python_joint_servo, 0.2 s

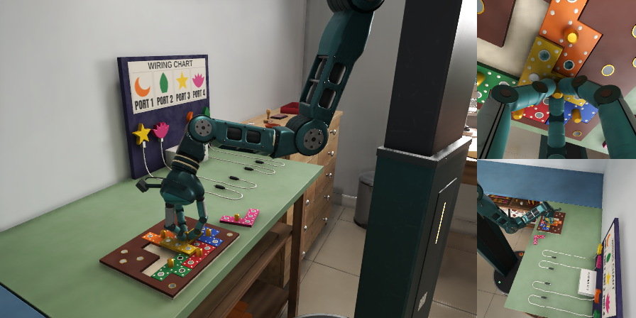R joints -62 11 92 27 -73 138, 236 387 34, -1 -1 -100, 23 -97 1, 6, tips 0 -10 152, 10 6 152, -11 6 152. Torso joints 733. Base. Camera -333 734 444, 70 -64 -33, -67 -74 0
arm.servo_j([-1.074, 0.196, 1.607, 0.464, -1.282, 2.404])
arm.gripper.move(0.006)
arm.move_thumb(0.000, -0.010, 0.152)
arm.move_index(0.010, 0.006, 0.152)
arm.move_middle(-0.011, 0.006, 0.152)
torso.move(0.733)
base.move(0.000, 0.000, 0.000)

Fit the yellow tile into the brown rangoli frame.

arm.servo_j([-1.076, 0.193, 1.591, 0.466, -1.264, 2.396])
arm.gripper.move(0.032)
arm.move_thumb(0.000, 0.017, 0.133)
arm.move_index(-0.024, -0.012, 0.122)
arm.move_middle(0.024, -0.014, 0.121)
